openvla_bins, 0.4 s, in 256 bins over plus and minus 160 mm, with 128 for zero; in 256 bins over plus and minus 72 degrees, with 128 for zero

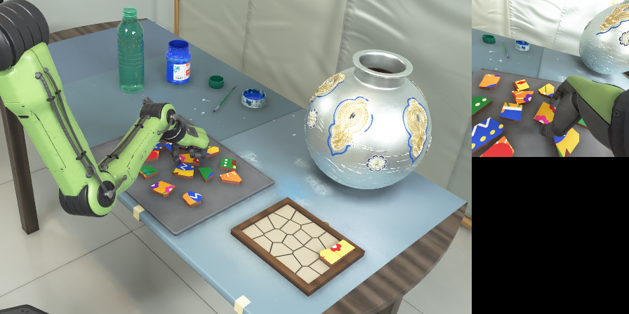R -126 -4 1552, -18 62 77, 92 -18 36, 33, tips 15 14 125, 15 80 125, 6 44 74, -10 40 66. Base. Camera 932, 8 -81 -58

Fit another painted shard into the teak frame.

128 130 129 128 128 128 30 129 137 127 129 117 127 128 128 126 128 128 126 128 128 128
